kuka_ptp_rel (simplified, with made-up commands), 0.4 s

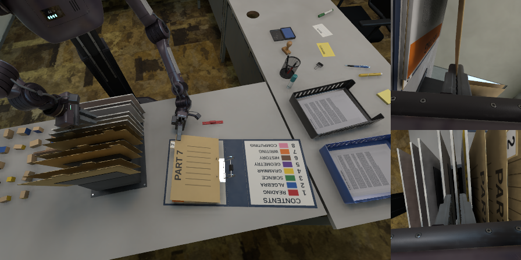R joints 95 47 -100 107 -66 13 85, 461 -109 1035, -3 34 -94, 92 -36 -16, 13. L joints 15 19 -32 46 -9 44 -59, 608 149 819, 81 -58 1, 12 19 97, 1. Torso joints 821. Base. Camera 982 62 1616, -41 20 -89, 52 85 -5

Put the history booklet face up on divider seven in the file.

R: PTP_REL {A1 -2.29, A2 -0.30, A3 -2.68, A4 -0.10, A5 3.61, A6 -2.63, A7 -0.72}
L: PTP_REL {A1 -0.76, A2 0.43, A3 0.31, A4 1.81, A5 0.30, A6 -1.08, A7 -0.13}
L: GRIP(50.6)
SET_torso({t1 -2.8})
